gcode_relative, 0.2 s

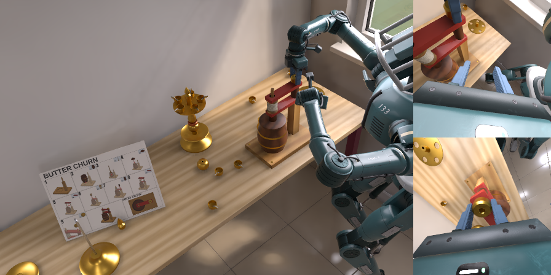R 403 -235 1110, 0 0 -100, -39 92 0, 39. L 340 -77 1110, -15 -70 -70, -97 23 -2, 52. Base. Camera 490 1153 2141, 17 -70 -70, -99 -12 -11

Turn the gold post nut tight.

T1 G91 G1 X0.0 Y0.0 Z0.0 A0.1 B0.0 C-16.0 S0.0
